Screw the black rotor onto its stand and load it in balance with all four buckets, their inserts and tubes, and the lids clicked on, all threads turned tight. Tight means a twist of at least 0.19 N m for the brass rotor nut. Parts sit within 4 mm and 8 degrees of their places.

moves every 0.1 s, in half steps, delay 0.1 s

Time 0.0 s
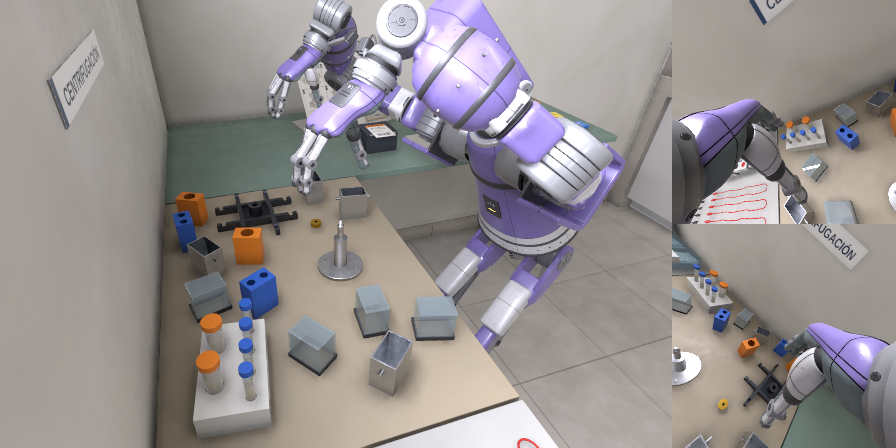C534 R478582494500600500415500447096t515488623i521606624m504606625r487607622e507581565 L498573396500600500585500553096t515512623i521394624m504394625r487393622e579563385

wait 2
R500502500 L500502500
Re501496504 Le503496496
Re503492507 Le503492495
Re504488509 Le503490495
Re506488509 Le504492493
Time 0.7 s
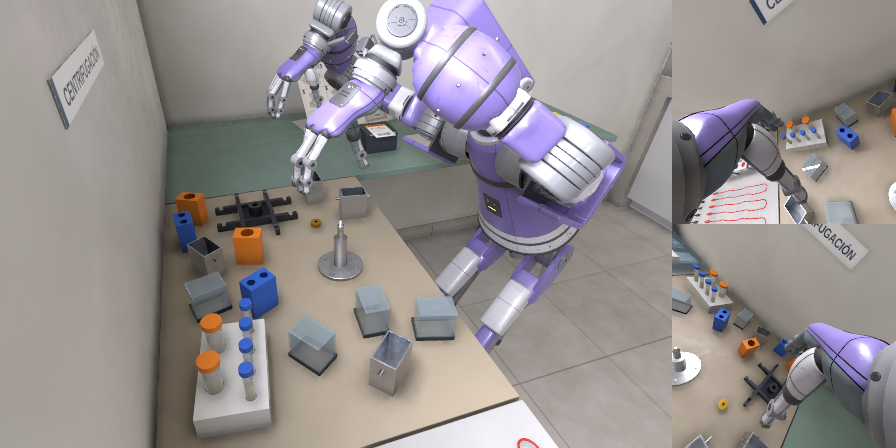C534 R478582494500600500415500447096t515488623i521606624m504606625r487607622e508579566 L498573396500600500585500553096t515512623i521394624m504394625r487393622e579562384

Re506486509 Le506488493
R500502500e508484512 L500502500e506486493
Re507482514 Le506484491
R500502500e509480514 Le506482491
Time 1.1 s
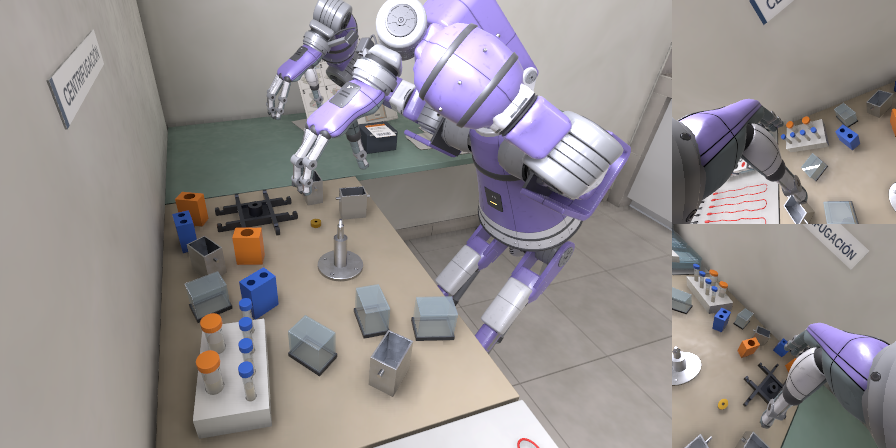C534 R478582494500600500415500447096t515488623i521606624m504606625r487607622e509576568 L498573396500600500585500553096t515512623i521394624m504394625r487393622e580559382

Re511478515 Le508480491
Re511476515 L498504500e508482491
Re511474515 Le508478493
R498502500e511474515 Le508478493
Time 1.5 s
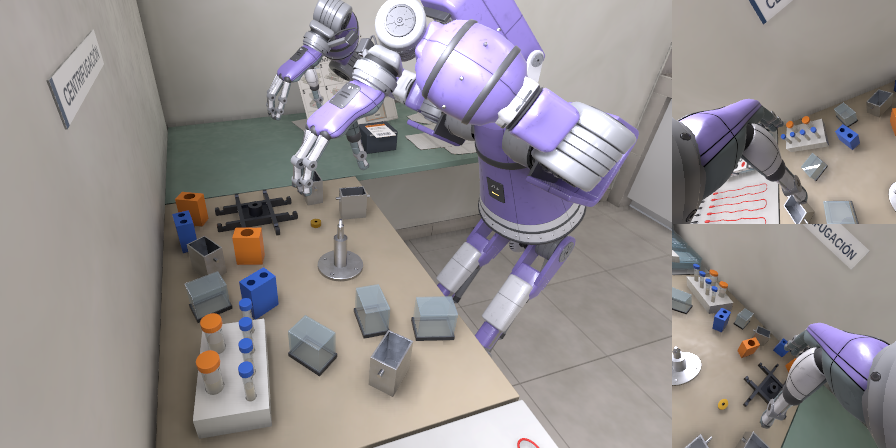C534 R478582494500600500415500447096t515488623i521606624m504606625r487607622e511571571 L498573396500600500585500553096t515512623i521394624m504394625r487393622e582555381

Re512472513 Le509478494
Re512472513 L500502498e509478494
Re512470513 Le509478496
Re514466513 Le509474498
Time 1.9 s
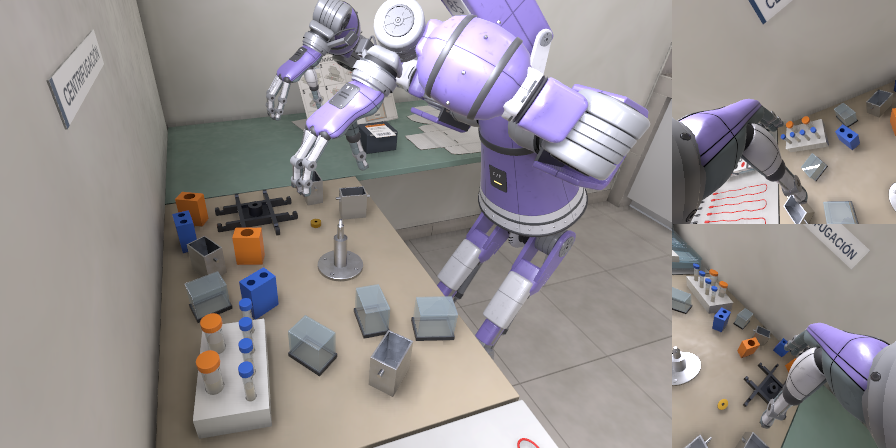C534 R478582494500600500415500447096t515488623i521606624m504606625r487607622e514565574 L498573396500600500585500553096t515512623i521394624m504394625r487393622e584550379

Re514464513 Le510472500
Re514462511 Le510470502
Re514460511 Le511470504
Re514458509 Le511470506
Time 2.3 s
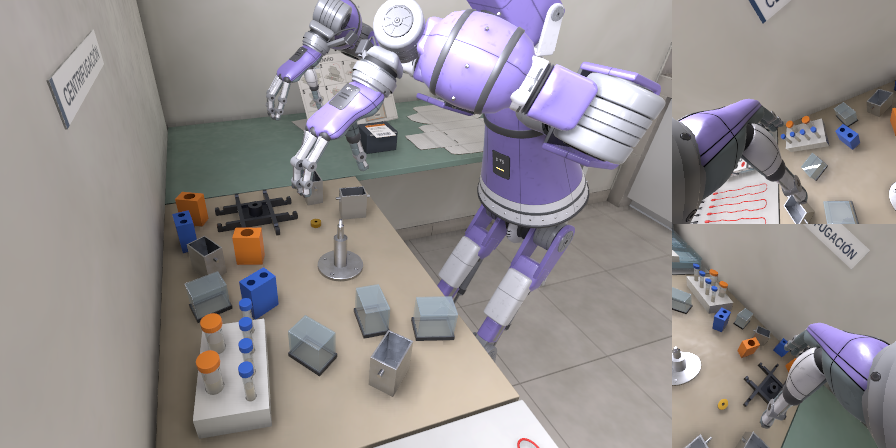C534 R478582494500600500415500447096t515488623i521606624m504606625r487607622e517557577 L498573396500600500585500553096t515512623i521394624m504394625r487393622e586544380

Re516454510 L500500500e512466511
Re517454508 L500500500e512466513
R500500500e513460505 Le511470515
R502500500e510470502 L500502500e508480512
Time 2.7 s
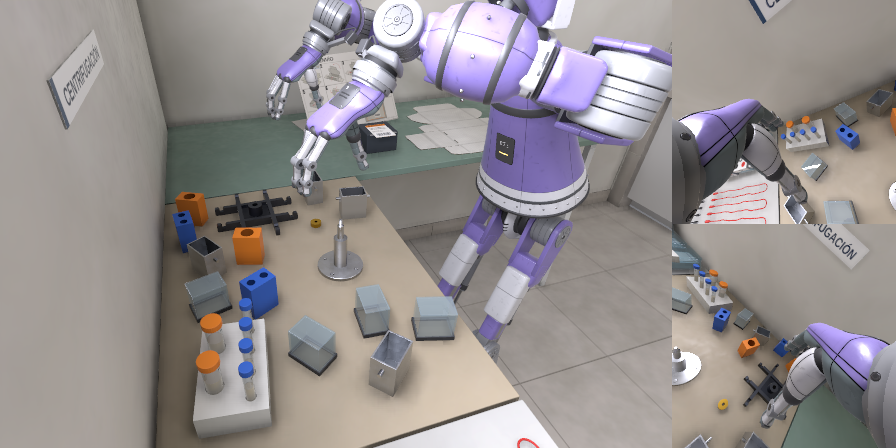C534 R478582494500600500415500447096t515488623i521606624m504606625r487607622e520547578 L498573396500600500585500553096t515512623i521394624m504394625r487393622e589537382

Re510476502 L500498500e508482512
R500498500e506482501 L502500500e506486509
Re506482501 Le506486509
L500498500
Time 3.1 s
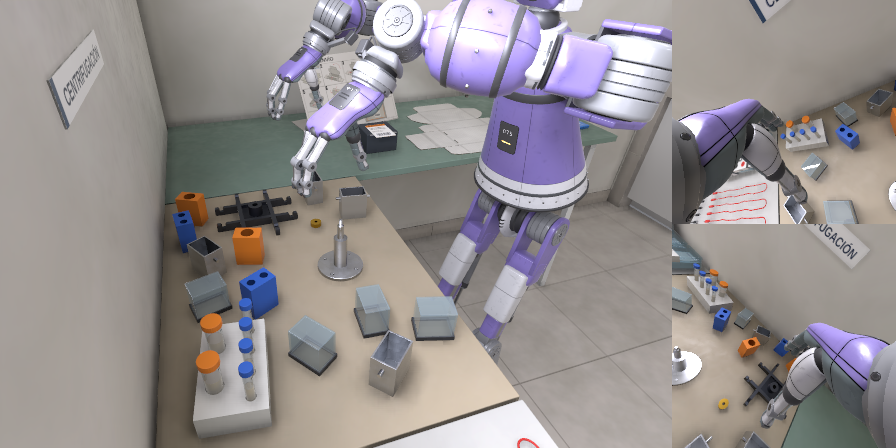C534 R478582494500600500415500447096t515488623i521606624m504606625r487607622e521543578 L498573396500600500585500553096t515512623i521394624m504394625r487393622e590534384

R500496500 L500494500
hold
hold
hold
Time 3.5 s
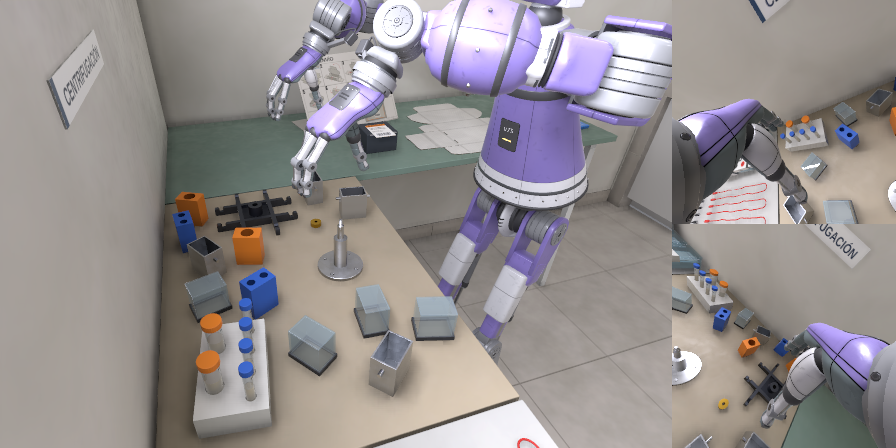C534 R478582494500600500415500447096t515488623i521606624m504606625r487607622e522543578 L498573396500600500585500553096t515512623i521394624m504394625r487393622e590534385

hold
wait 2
Rr500497501
Ri501500500m501500500r500476499 L500498500
Ri502500500m502500500r501442481
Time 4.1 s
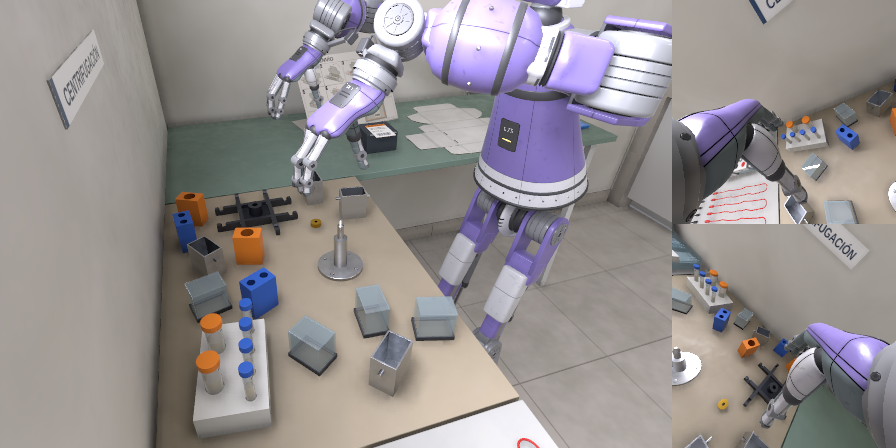C534 R478582494500600500415500447096t515488623i521606624m504606625r487600623e522543578 L498573396500600500585500553096t515512623i521394624m504394625r487393622e590534385

Rr502440455
Ri502500500r503461449
hold
hold
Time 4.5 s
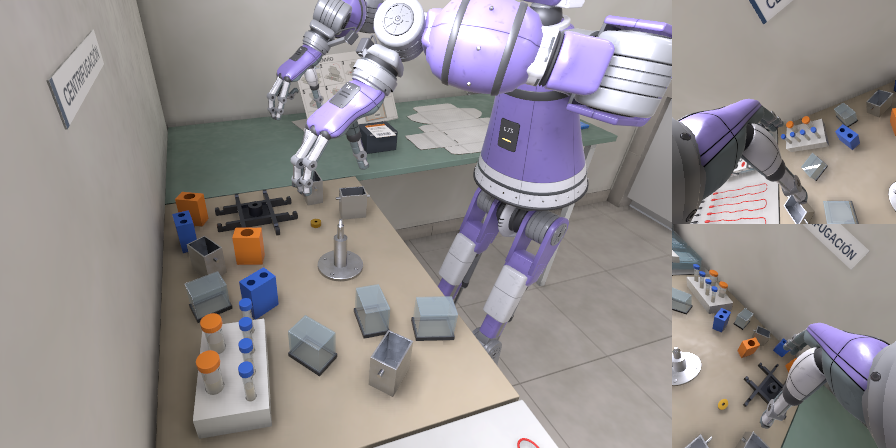C534 R478582494500600500415500447096t515488623i524605624m506606625r490540572e522543578 L498573396500600500585500553096t515512623i521394624m504394625r487393622e590534385

Rr500500495
Rr500501496
R502500498496500497500
R508502491493504492500
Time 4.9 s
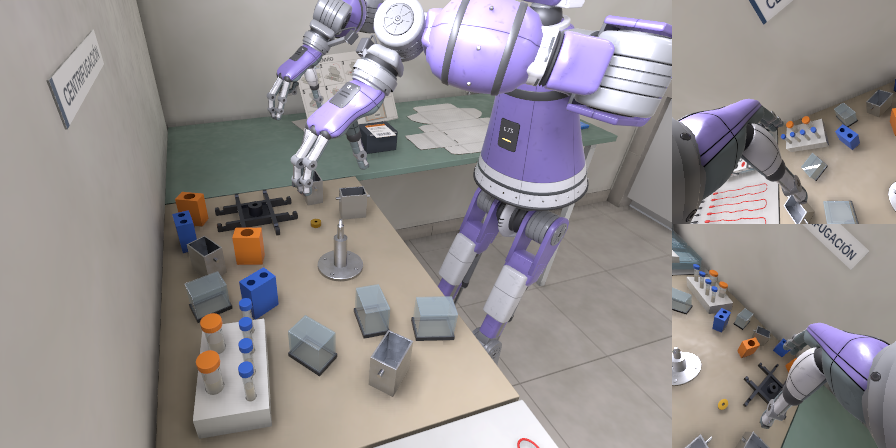C534 R479582493501600499415500447096t515488623i524605624m506606625r490540566e522543579 L498573396500600500585500553096t515512623i521394624m504394625r487393622e590534385

R514504482486506487500
R520504473480510479500
R525502466474514470500
R531498459467516462500
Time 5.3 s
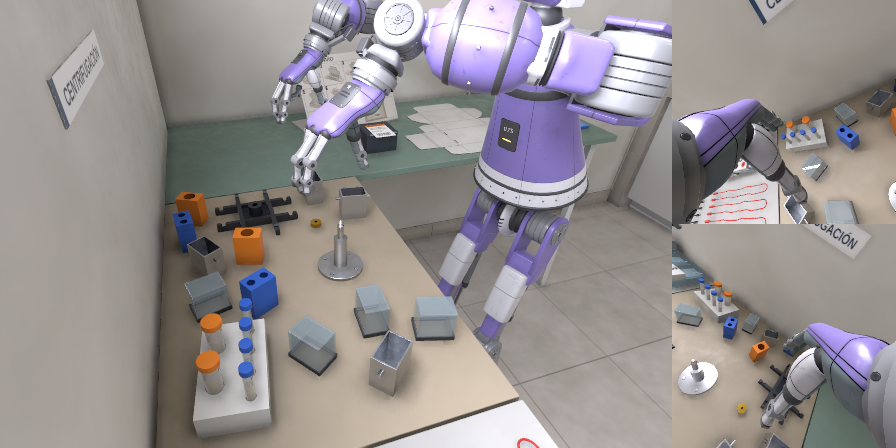C534 R483583488515598486412507453096t515488623i524605624m506606625r490540566e521543578 L498573396500600500585500553096t515512623i521394624m504394625r487393622e590534385

R536494452460522455500e500500498
R537486449456528446500
R536476446453532439500
R532468443451536431500
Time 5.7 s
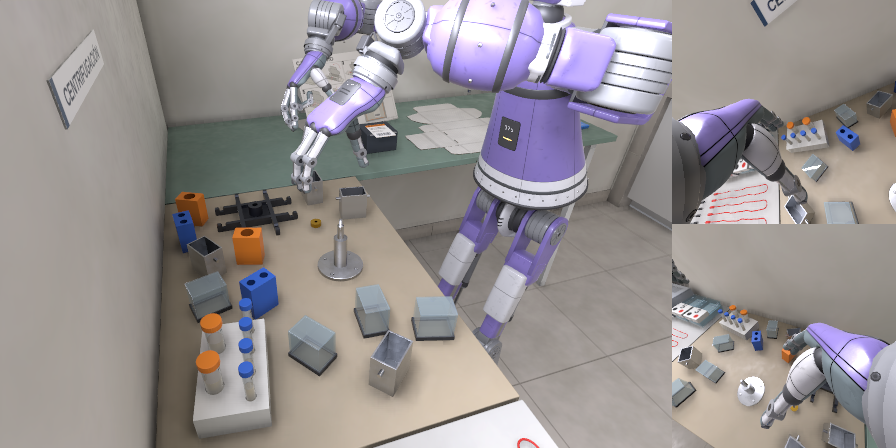C534 R492580476543577452411529465096t515488623i524605624m506606625r490540566e521544578 L498573396500600500585500553096t515512623i521394624m504394625r487393622e590533385

R522452443449542422500
R509440445447546411500
R493434454448550405500
R475430462448552397500
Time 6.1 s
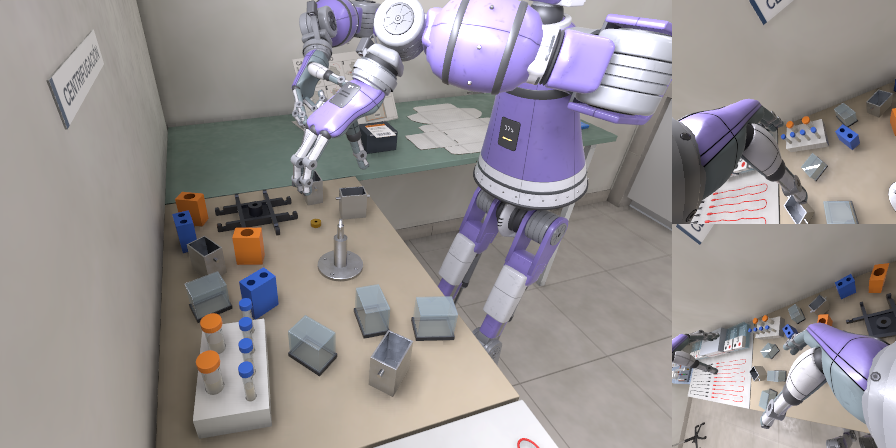C534 R495566463552520417432569474096t515488623i524605624m506606625r490540566e520547577 L498573396500600500585500553096t515512623i521394624m504394625r487393622e590533385

R453428472448556387500
R430434483447558381500e497506495
R412446500448558375500
R399464516449556373500
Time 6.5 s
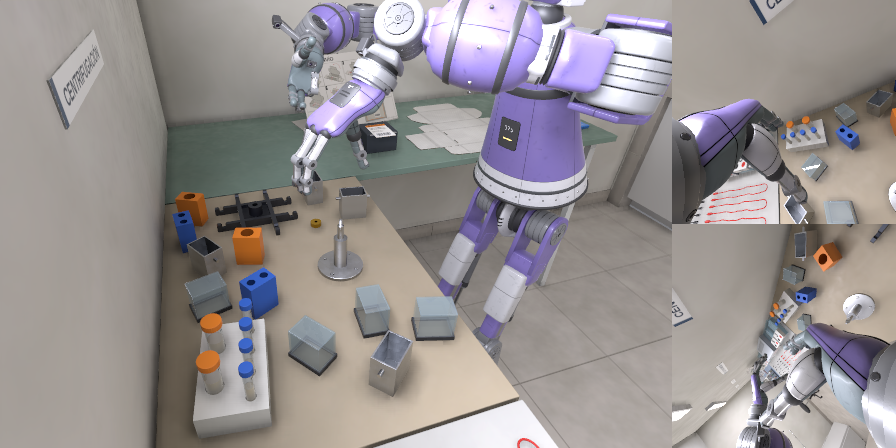C534 R479549459502459409492591459096t515488623i524605624m506606625r490540566e520548577 L498573396500600500585500553096t515512623i521394624m504394625r487393622e590533385

R388486530446556368500
R386510539445554370500
R385528550443554372500
R390542557443556374500
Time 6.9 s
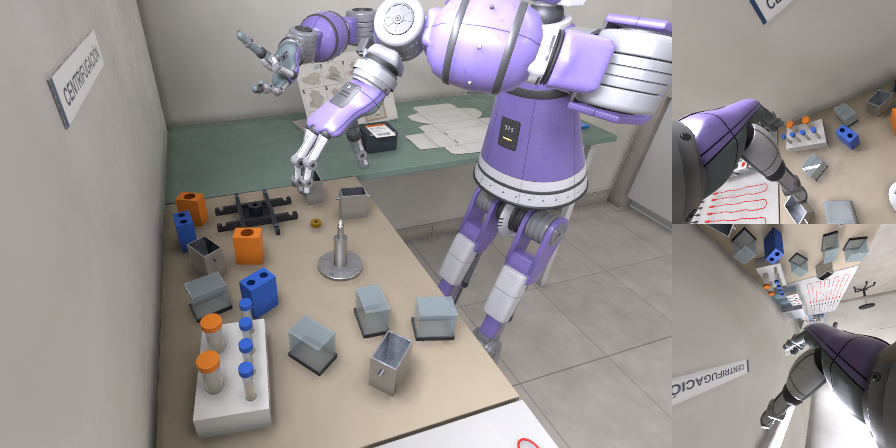C534 R452550468427464441540548422096t515488623i524605624m506606625r490540566e520552576 L498573396500600500585500553096t515512623i521394624m504394625r487393622e590533385

R401558561444558378500
R420570561444556384500
R439586559444556386500
R460592553447556393500
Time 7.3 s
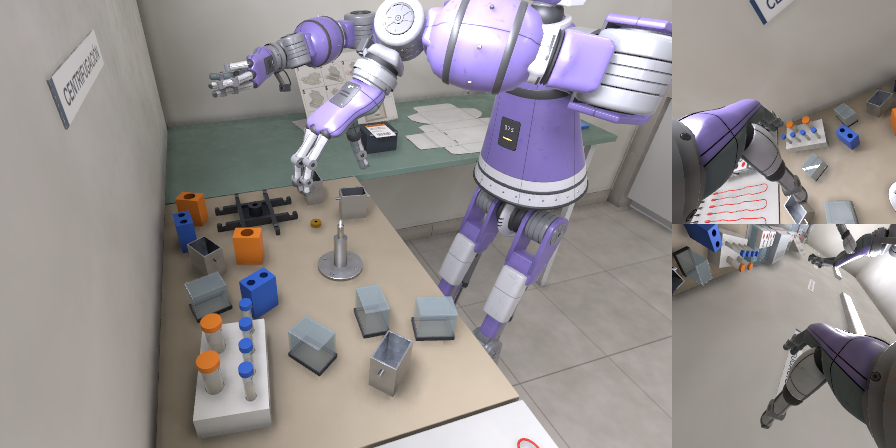C534 R433568482406528481514482403096t515488623i524605624m506606625r490540566e518553574 L498573396500600500585500553096t515512623i521394624m504394625r487393622e590533385

R478592548455554403500
R490592549462556410500
R501586545472554417500
R513576537481548426500
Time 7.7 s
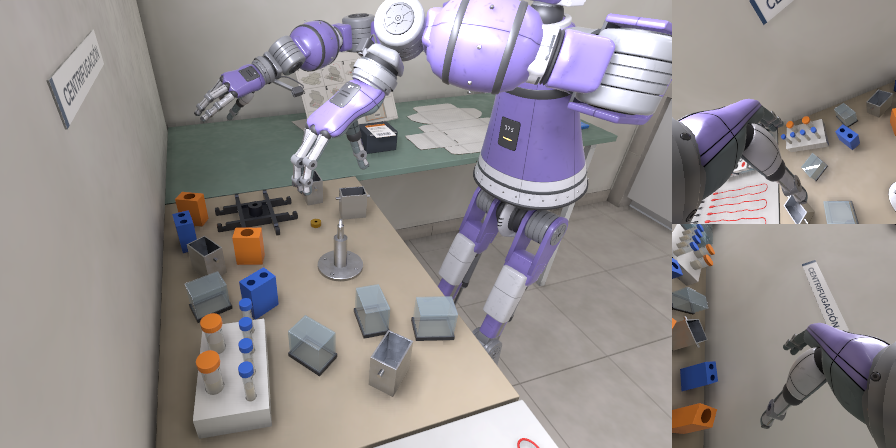C534 R431589493439579498457465417096t515488623i524605624m506606625r490540566e517555572 L498573396500600500585500553096t515512623i521394624m504394625r487393622e590533385

R522568531484544431500
R530558525488538440500
R533546519490532449500
R532536515494526458500
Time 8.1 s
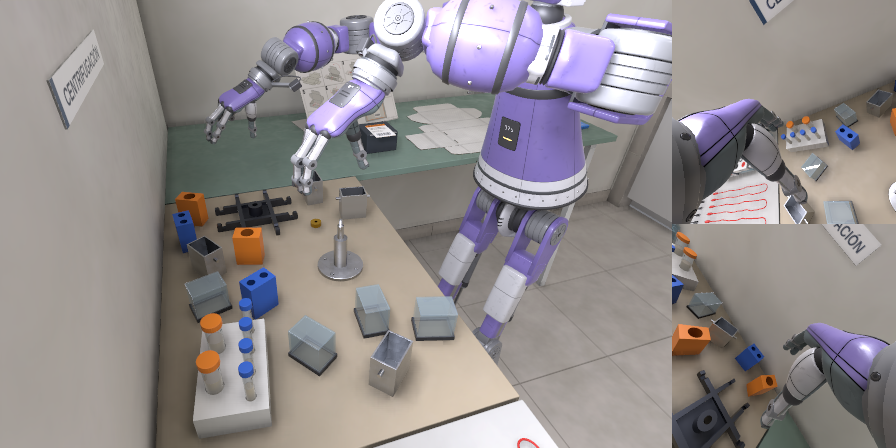C534 R439602499480598501424485437096t515488623i524605624m506606625r490540566e516555570 L498573396500600500585500553096t515512623i521394624m504394625r487393622e590533385

R527526510495520466500
R519518506497514477500
R514510503499508485500
R508504502500504492500
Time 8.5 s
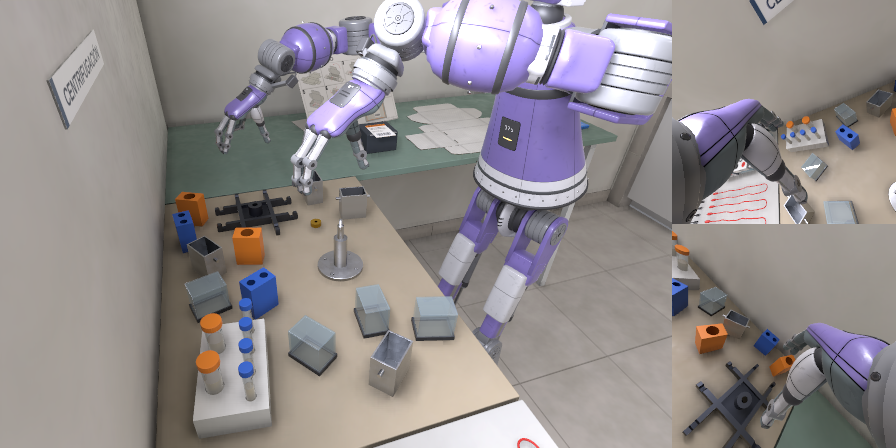C534 R444607500499600500416499447096t515488623i524605624m506606625r490540566e515556569 L498573396500600500585500553096t515512623i521394624m504394625r487393622e590533385

hold
hold
R498500498 L502500500
R498504498 L513500495
R500510500t500503501i500494501m500497500 L530500486
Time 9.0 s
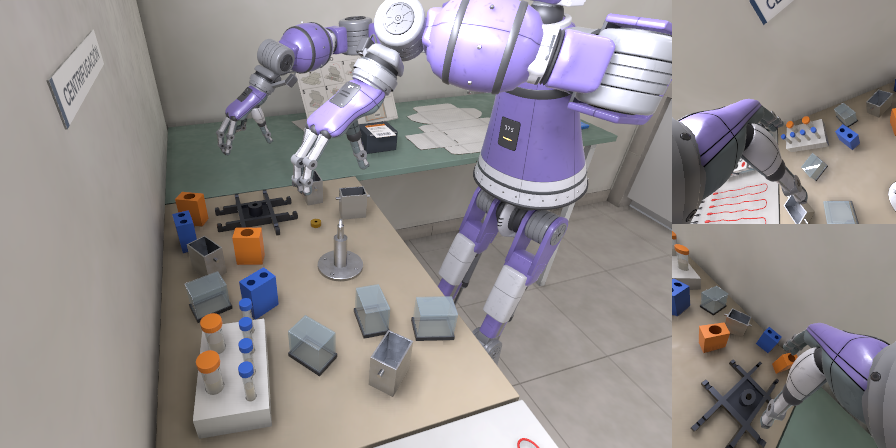C534 R444607500500600500415500447096t515488623i524605624m506606625r490540566e515556569 L498573396500600500585500553096t515512623i521394624m504394625r487393622e591533384

R502520500t500508501i500489501m500492500 L555500471
R500528500t500512501i500486501m500488500 L576500461
R500532500t500511500i500488500m500488500 L591498454
R500534500t500511500i500489500m500488500 L595498455e594504462
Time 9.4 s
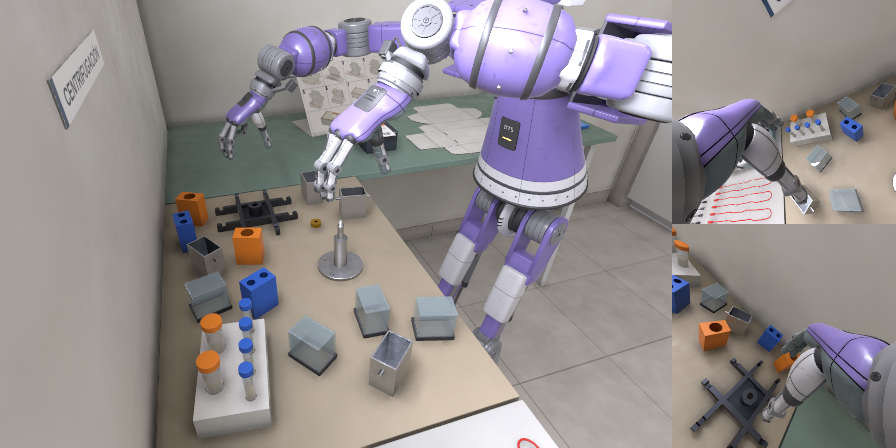C534 R444612500501600500415500447082t515498624i524592626m506597625r490540566e515557568 L511573390500600500585500553096t515512623i521394624m504394625r487393622e606535377

R500534500t500513500i500489500m500488500 L596500453e598504469
R500536500t500513500i500496500m500488500 L593500454
R500532500500500502500t500505500i500496500m500495500 L596498453
R500536500t500504500i500497500m501495500 L596502453
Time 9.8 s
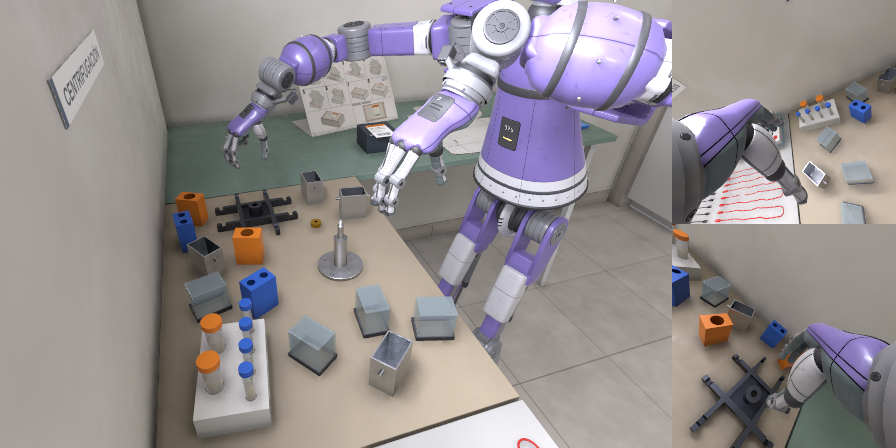C534 R444619500500600500415500447055t515512624i524582626m506582625r490540566e515560568 L531573380499600500585501553096t515512623i521394624m504394625r487393622e627537371

R500534500t500504500 L598502451
R500534500t501522497i499489499m500489498r500500498 L594500452
R500536500t500501500i500499500m500499500r500500501 L596500453
R500534500r500500501 L593500454
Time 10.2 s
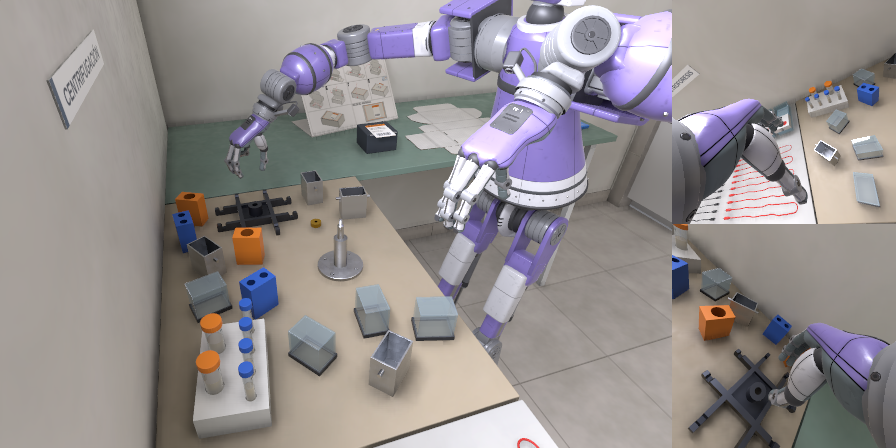C534 R444626500500600500415500447036t516524624i523574625m506575624r490540565e515562566 L552573370499600500585501553096t515512623i521394624m504394625r487393622e648542372

R500536500 L593500454
R500534500 L584500458
R500534500 L564500468
R498534500 L541500478
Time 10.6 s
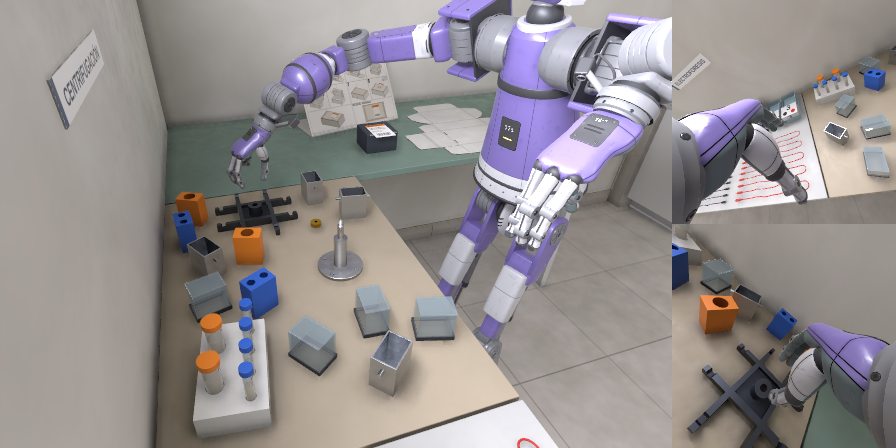C534 R444634500500600500415500447048t515515624i524578626m506578625r490540566e515565565 L571573361500600500585500553096t515512623i521394624m504394625r487393622e665546376

R498536500 L519500490
R498536502 L505500497
R500536500e496508491 L500500500
R500534500
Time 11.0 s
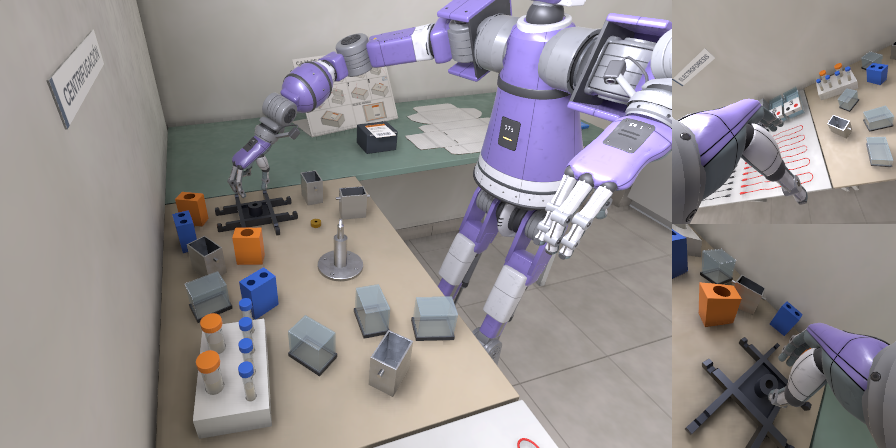C534 R444641500500600500415500447048t515515624i524578626m507578625r490540566e514568563 L574573359500600500585500553096t515512623i521394624m504394625r487393622e667546377

R500526500 L500500500
R500516500
hold
hold
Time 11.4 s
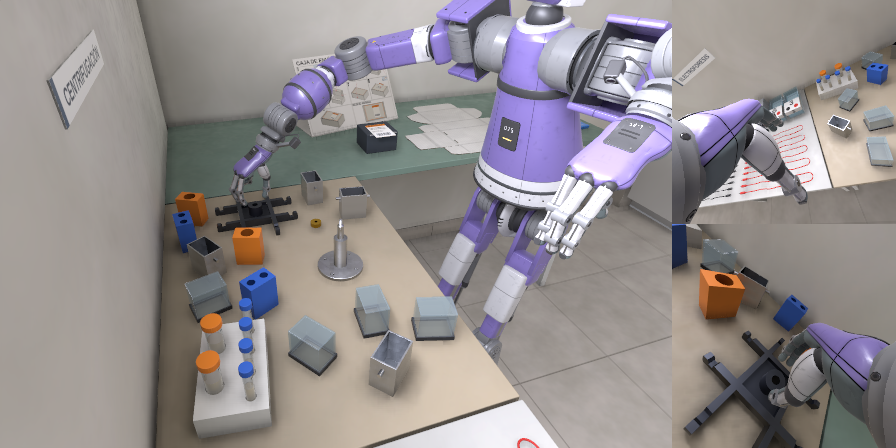C534 R444646500500600500415500447048t515515624i524578626m507578625r490540566e514569562 L574573359500600500585500553096t515512623i521394624m504394625r487393622e667547377

hold
R502506502
R502514502500502500500
R500524502
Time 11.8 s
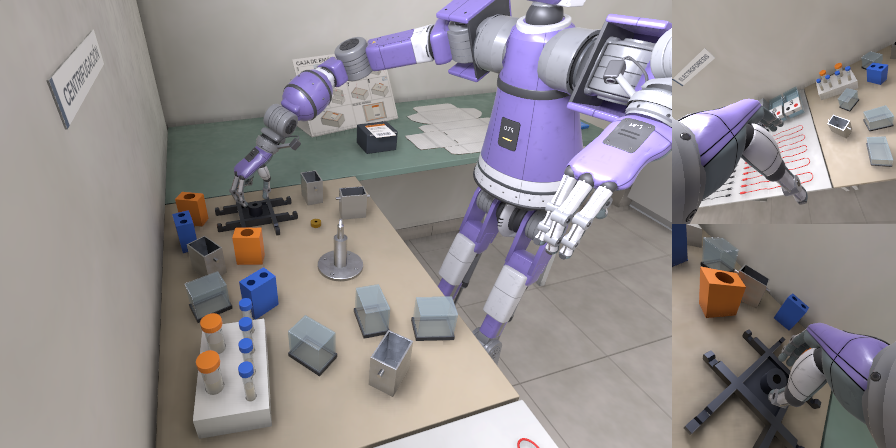C534 R444647501500600500415500447048t515515624i524578626m507578625r490540566e514570562 L574573359500600500585500553096t515512623i521394624m504394625r487393622e667547377

R500532502t500503500i500497500m500497500
R500530502t500505500i500494500m500495500
R500522500t500505500m500495500
Rt500505500i500494500m500495500
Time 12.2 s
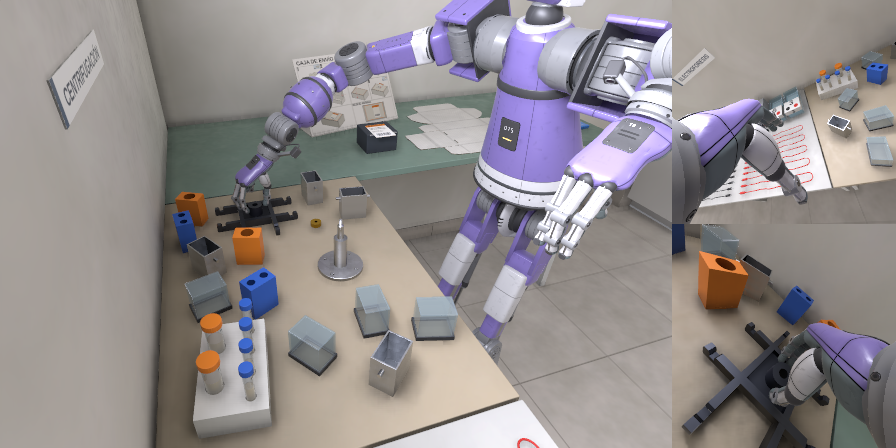C534 R444653501500600500415500448040t515519624i524573626m506574625r490540566e514573560 L574573359500600500585500553096t515512623i521394624m504394625r487393622e667547377

Rt500504500i500494500m500495500
Rt500504500i500494500m500495500
R500500502t500504500i500499500m500499500
Rt500504500
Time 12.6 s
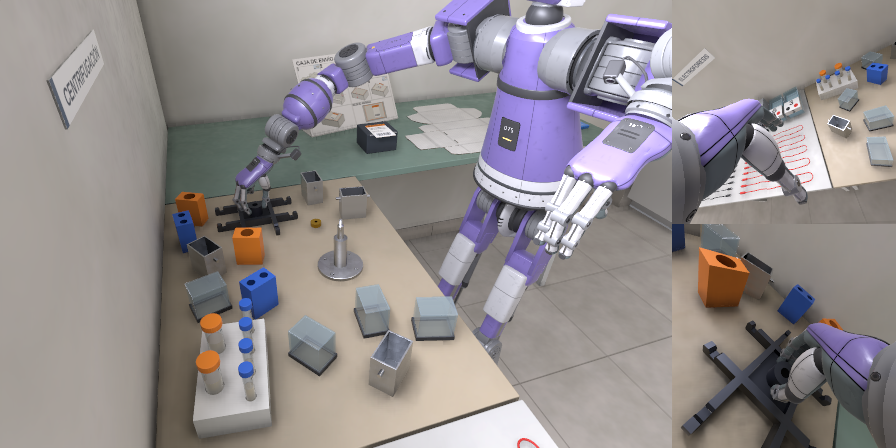C534 R444654501500600500415500448033t515523625i524570626m506571626r490540566e514573559 L574573359500600500585500553096t515512623i521394624m504394625r487393622e667547377

Rt501514497i499490498m500492498r500500499
Rt502528491i498482495m499484494r500500497
Rt504539483i497475492m499478491
Rm499480491r500500497
Rt504539482i496475491m499480491r500500497
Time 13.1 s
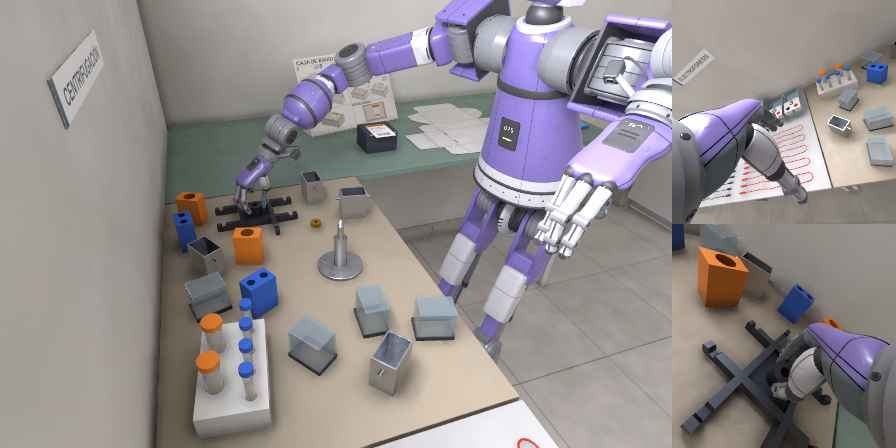C534 R444654501500600500415500448028t516526624i525569626m506568625r490540563e514573560 L574573359500600500585500553096t515512623i521394624m504394625r487393622e667547377

hold
R500496498m500480492r500500497
R500490498
R503480495i496474491m501481492r500501497
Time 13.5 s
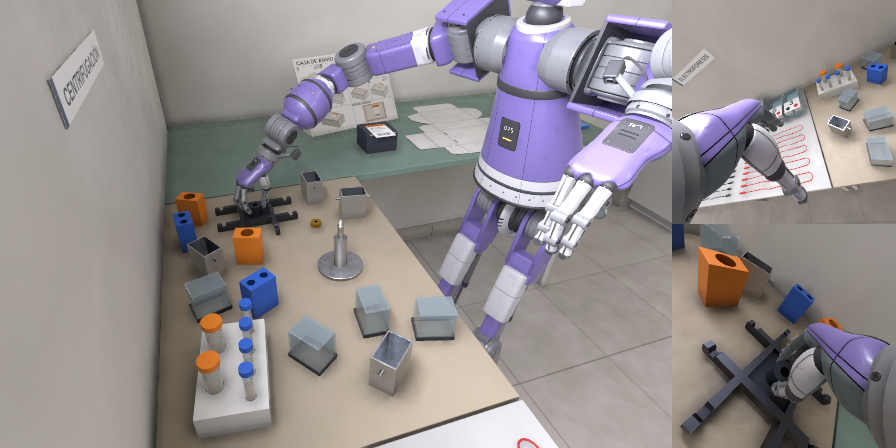C534 R444654501500600500415500448027t516526624i525569626m505567625r490540560e514573560 L574573359500600500585500553096t515512623i521394624m504394625r487393622e667547377

R508464489
R521442480
R533420468r500501498
R543410458
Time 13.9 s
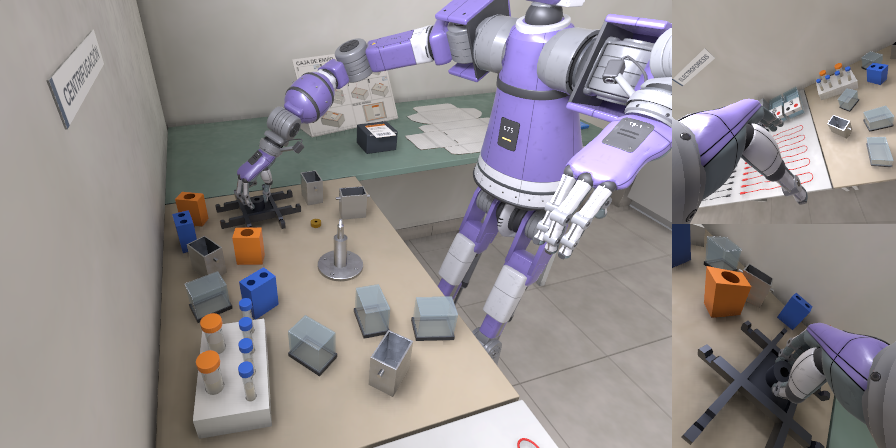C534 R448643497500600500415500448027t514526624i526568626m506567625r490542557e515569564 L574573359500600500585500553096t515512623i521394624m504394625r487393622e667547377

R549416453
R554426448e497474504
R561434441e493478494
R566446436e491488486
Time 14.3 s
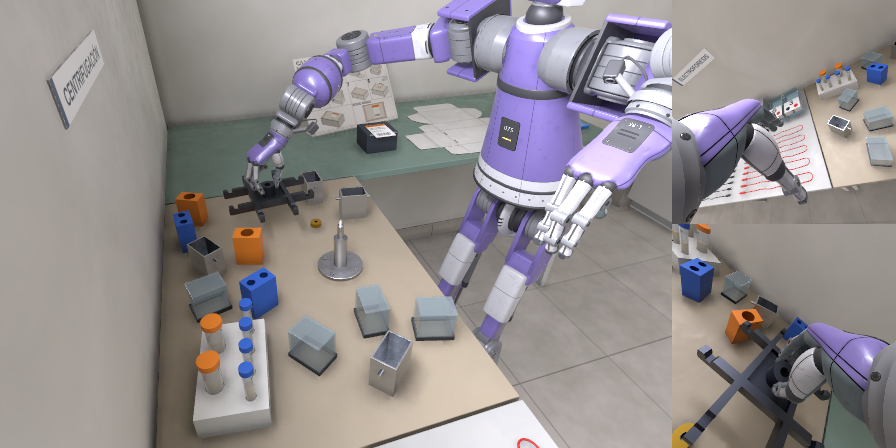C534 R459628487499600500415499448027t514526624i526568626m506567625r490542556e514564565 L574573359500600500585500553096t515512623i521394624m504394625r487393622e667546377

R571458433e488498479
R572456431500498500500t507540482r500501499e486498470
R571458433e483498464
R572462431e481498455
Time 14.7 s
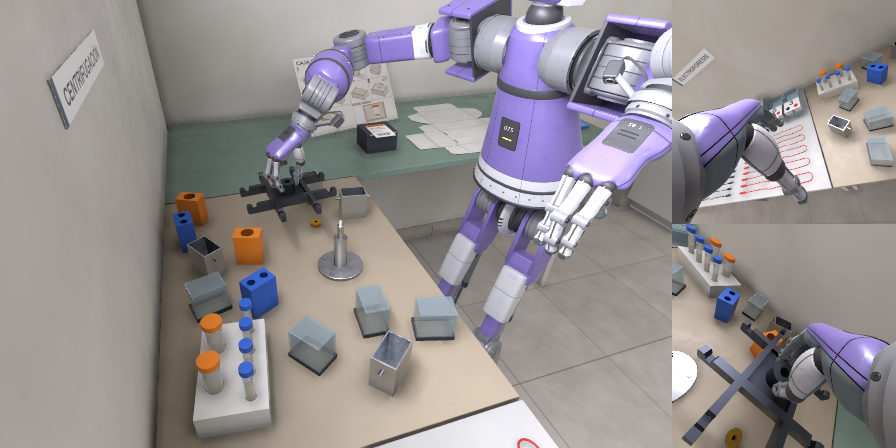C534 R474620472499600500415499447027t515526624i526568626m506567625r490543555e512564559 L574573359500600500585500553096t515512623i521394624m504394625r487393622e667547377

R572470431e480502447
R574476430e482504439
R579480427e484508431
R574486430e486508428
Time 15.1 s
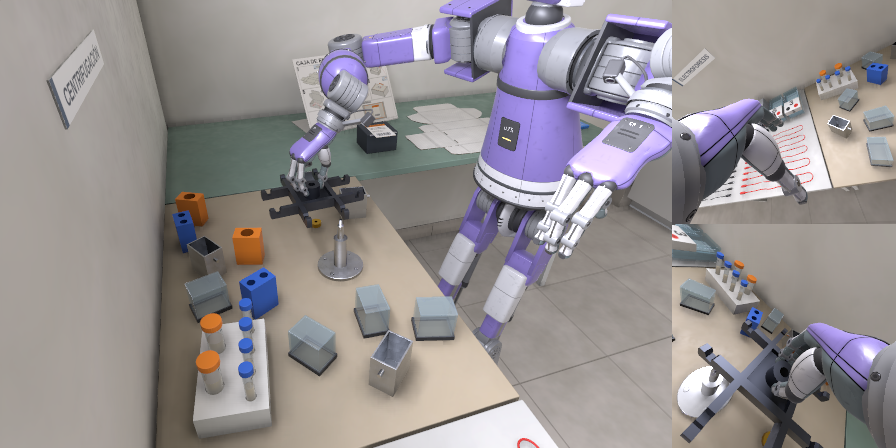C534 R490615458499600500415500447027t515525624i526568626m506567625r490543555e508565547 L574573359500600500585500553096t515512623i521394624m504394625r487393622e667547377

R571490433e489508424
R556496448e495510438
R540504463e497510454
R520510484i494474490m499482492e501508478
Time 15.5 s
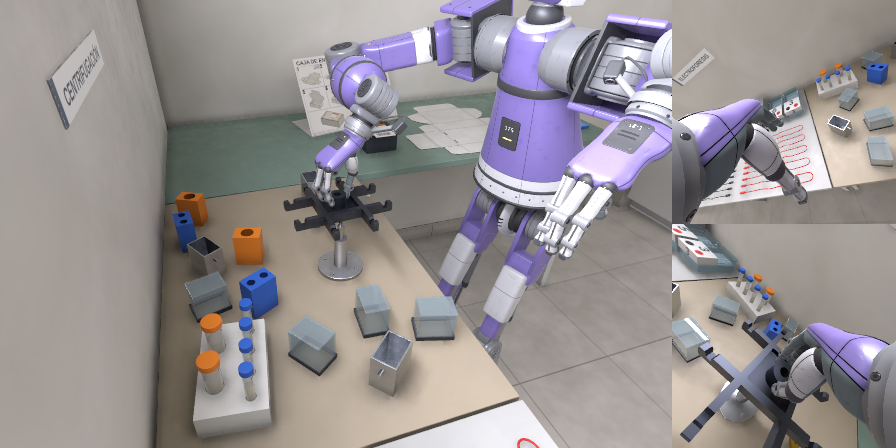C534 R502615446499600500415500447027t515525624i526568626m506567625r490543555e507567534 L574573359500600500585500553096t515512623i521394624m504394625r487393622e667547377

R507510495e502506492
Re500502500
R500498500
hold
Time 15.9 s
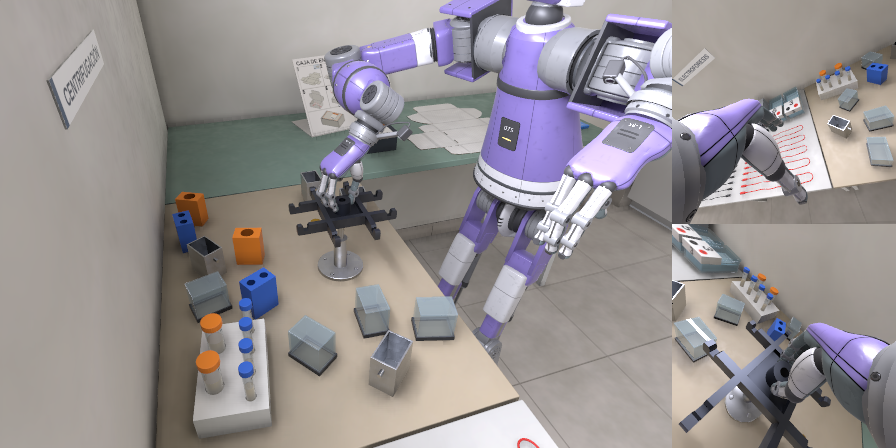C534 R503617446500600500415500447027t517525624i522568626m505566625r490543555e507568533 L574573359500600500585500553096t515512623i521394624m504394625r487393622e667547377

hold
hold
hold
R498500502500498502500
R498504502500496502500
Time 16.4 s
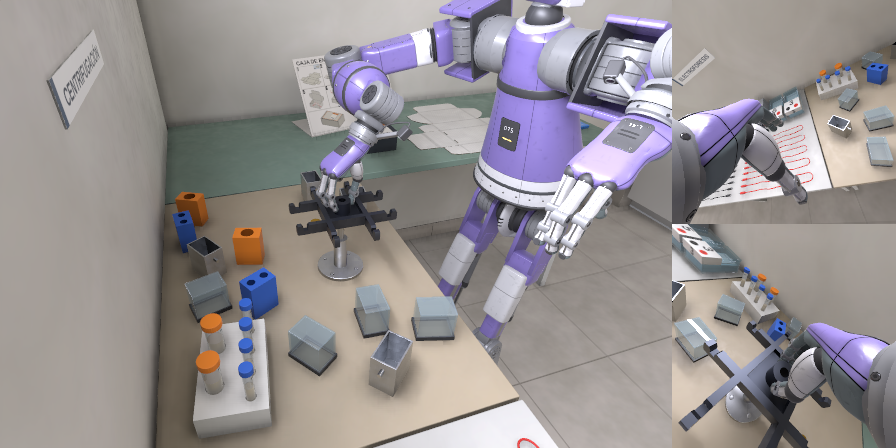C534 R503617446499600500415500447027t517525624i522568626m505566625r490543555e507568533 L574573359500600500585500553096t515512623i521394624m504394625r487393622e667547377

R500512502500496502500t503540482i498474490
R500520502500496502500
R500530502
R500536500
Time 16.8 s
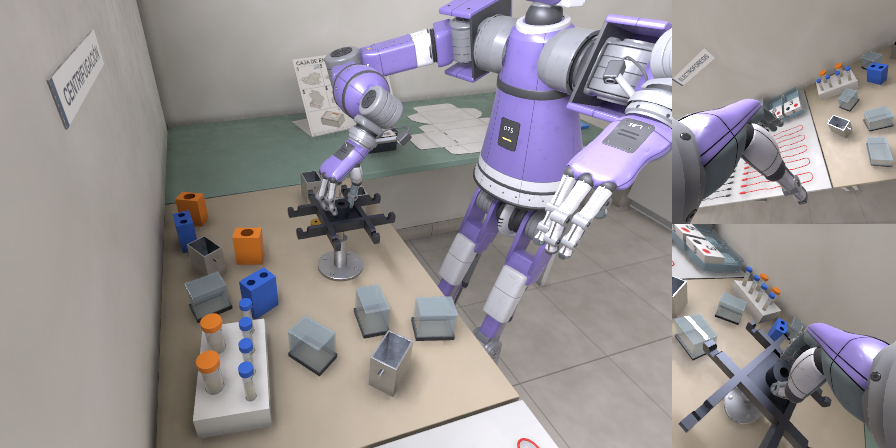C534 R502621446498600500417499444027t516525624i523568626m505567625r490543555e507571534 L574573359500600500585500553096t515512623i521394624m504394625r487393622e667547377

R500542498
R500546500e507518497
R500532500e505510497
R502518500e502506498
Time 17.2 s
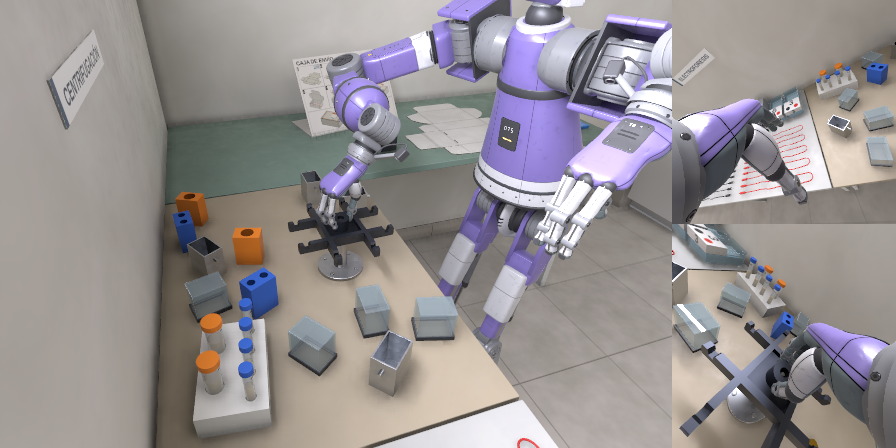C534 R502631446498600500417499444027t516525624i523568626m505567625r490543555e509575534 L574573359500600500585500553096t515512623i521394624m504394625r487393622e667547377

Re500502498
hold
hold
R500498500t503540482
R500502500t502531489i498480494m500487495
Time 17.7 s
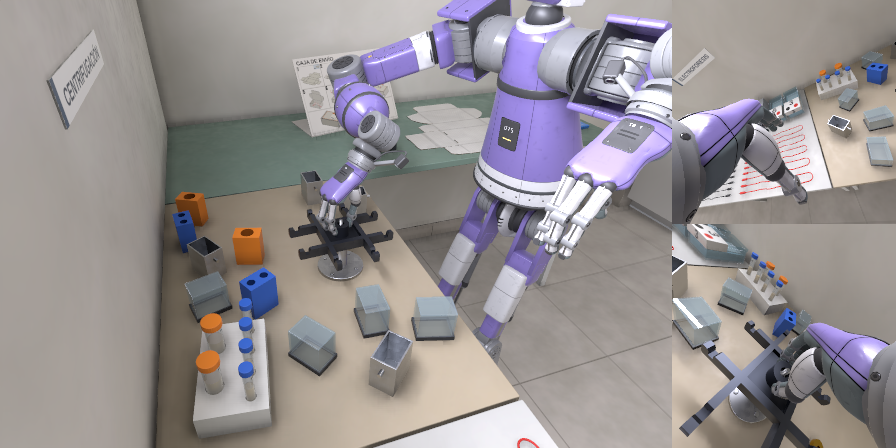C534 R502632446498600500417498444027t515525624i523568626m505567625r490543555e509575534 L574573359500600500585500553096t515512623i521394624m504394625r487393622e667547377

Rt500511498i499493499m500495499
R502500500t500499500i500501500m500501500
R502498500i499501500m500501500
R502496502t501499500i500502500m500502500
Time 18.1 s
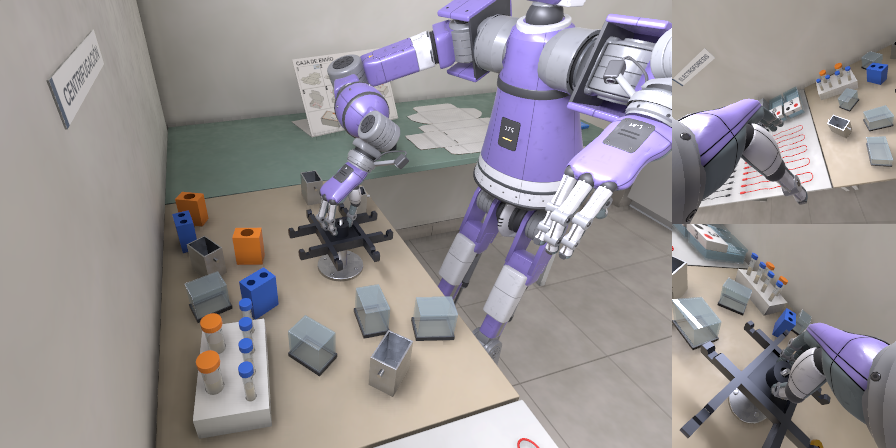C534 R502632446498600500417498444031t515524624i524570626m505568626r490543555e509575534 L574573359500600500585500553096t515512623i521394624m504394625r487393622e667547377

R500484502t501498500i500502500m500502500
R499470506500498500500t500494499i500504499m500505499r500499502
R491460523500492500500t500491500i500509499m501511499r500499505
R482460545500486500500t500499500i500501499m501503500r500499505
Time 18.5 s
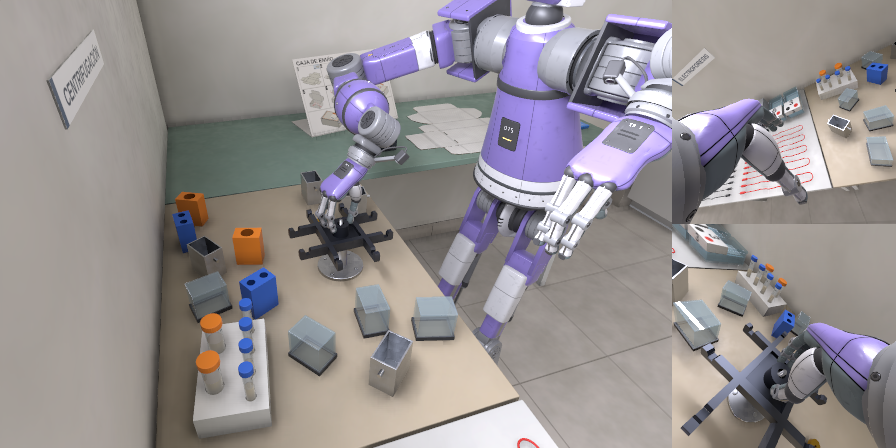C534 R502628447498600500418498443038t515520624i523573626m505572625r490543556e508572537 L574573359500600500585500553096t515512623i521394624m504394625r487393622e667547377

R472480574500476500500t500500501i500500499m501501500r500499505
R466506595500468498500t500502500i500497500m501497500r500499505e521466615
R462522604500466498500r500499505
R462528604500466498500r500499504
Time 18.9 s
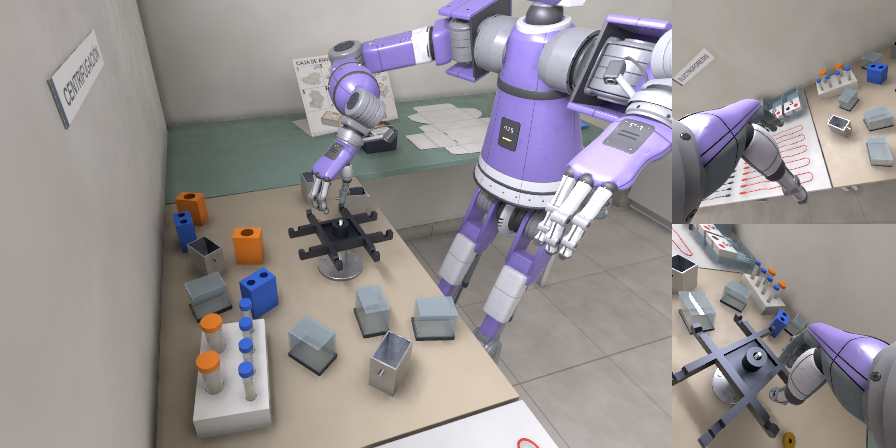C534 R496626463499600500430499429042t515518625i523575625m506575625r490541563e512566559 L574573359500600500585500553096t515512623i521394624m504394625r487393622e667547377

R466542593500468498500
R468554583500472500500
R474572566500478500500
R482584549500484500500
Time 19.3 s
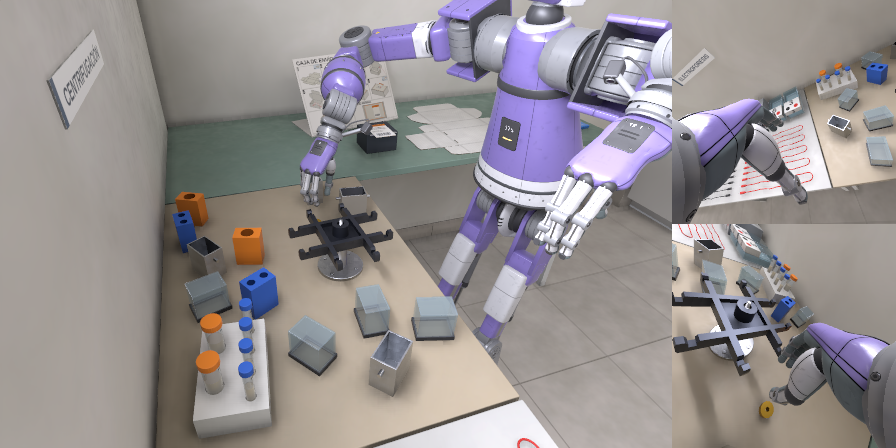C534 R489635482499600500447499415041t515519624i523575626m506575625r490540566e519564573 L574573359500600500585500553096t515512623i521394624m504394625r487393622e667547377

R489578532500490500500
R494560517500494500500
R496540507
R498520502
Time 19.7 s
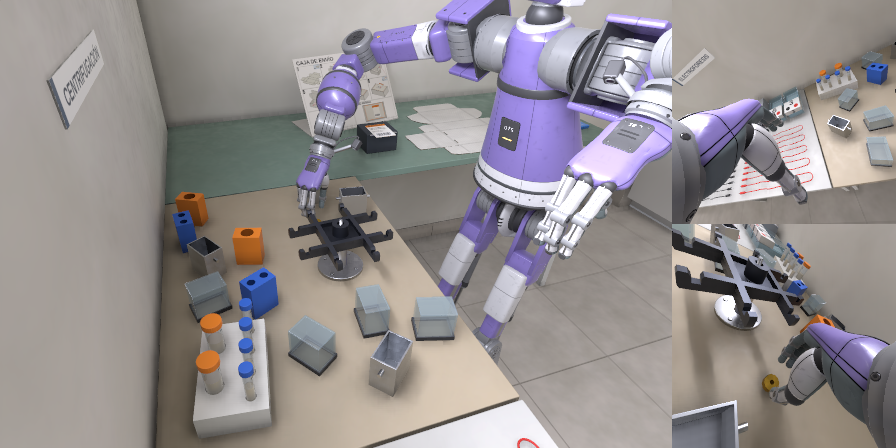C534 R487650488500600500453499412041t515519624i523575626m506575625r490540566e519568572 L574573359500600500585500553096t515512623i521394624m504394625r487393622e667547377

R500508500
hold
hold
hold
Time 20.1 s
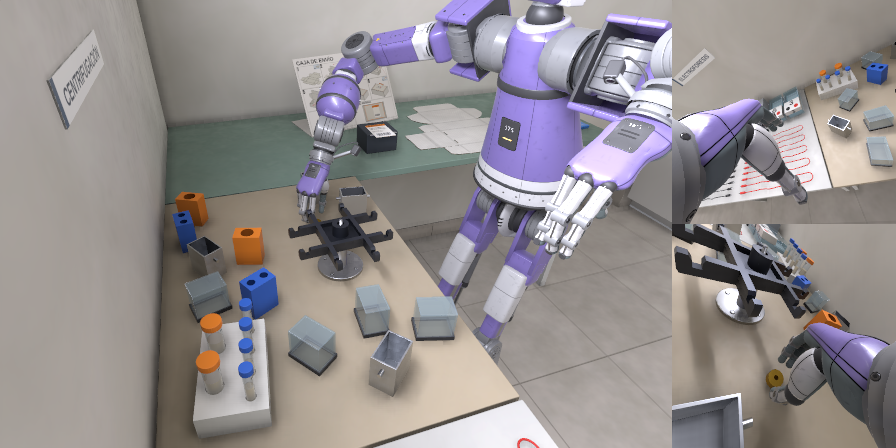C534 R487652488499600500453499412041t515519624i523575626m506575625r490540566e519568572 L574573359500600500585500553096t515512623i521394624m504394625r487393622e667547377

R500504498e495496495
R500510498
R498520498502500498500
R500526500t500502500i500497500m500497500
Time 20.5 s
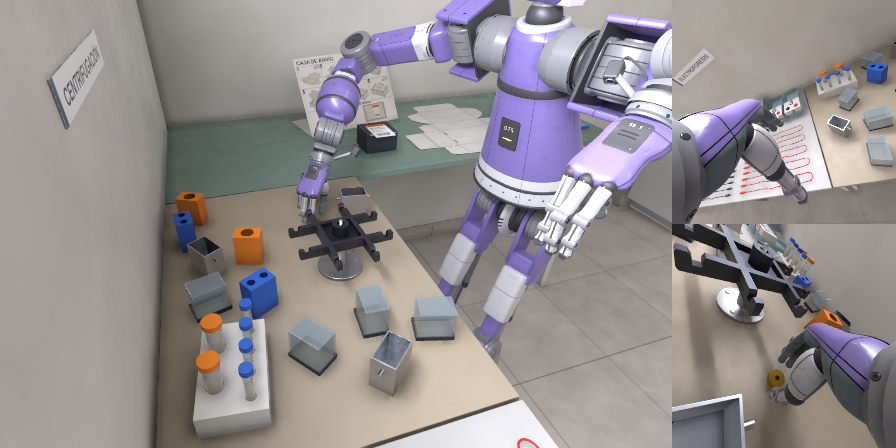C534 R487654488500600500453500412041t515519624i523575626m506575625r490540566e518568570 L574573359500600500585500553096t515512623i521394624m504394625r487393622e667547377

R500524500t500505500i500495500m500495500
R500518500i500495500
Rt499504500i500495500m500495500
Rt499504500i500495500m500495500
